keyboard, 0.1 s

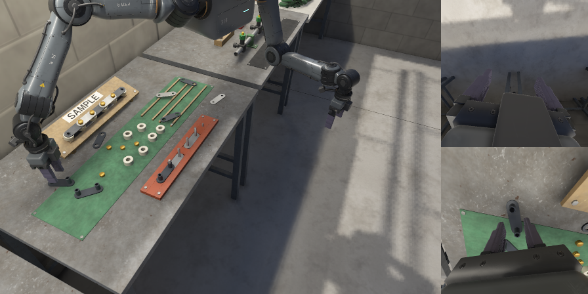R -538 823 683, 5 100 -3, 4 2 100, 40. L 522 903 1080, 0 100 0, -65 0 -76, 94. Base. Camera 1726, 1 71 71, 100 -2 0

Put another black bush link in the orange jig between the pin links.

R> f7
